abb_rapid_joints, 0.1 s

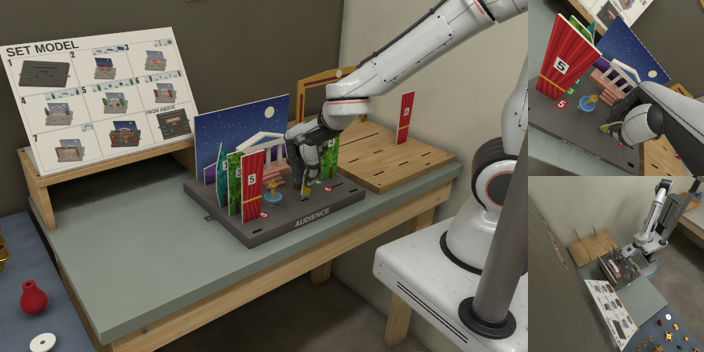R joints -37 -9 142 -71 37 72, 449 172 893, 4 -16 -99, 100 4 3, 0, tips 21 56 177, 34 76 179, 9 78 178, -14 60 80, -31 60 72. Torso joints 456. Base. Camera -344 761 1436, 76 -44 -48, -50 -86 1
MoveAbsJ [-37.0,-9.1,142.3,-70.6,37.0,71.8], vmax, fine, tool0;
g_MoveTo 0.1;
Set_thumb [21.2,55.8,176.7];
Set_index [34.3,76.0,178.5];
Set_middle [8.9,78.3,177.7];
Set_ring [-14.4,60.1,79.5];
Set_little [-31.3,59.6,71.9];
Set_torso [456.0];
Set_base [0.0,0.0,0.0];

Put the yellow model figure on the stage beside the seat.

MoveAbsJ [-37.5,-8.7,142.2,-71.0,37.9,72.9], vmax, fine, tool0;
g_MoveTo 0.0;
Set_thumb [23.1,67.7,172.8];
Set_index [32.0,69.8,175.8];
Set_middle [8.9,72.8,175.5];
Set_ring [-14.7,60.4,79.4];
Set_little [-30.7,59.6,71.7];
Set_base [0.1,-0.1,0.0];
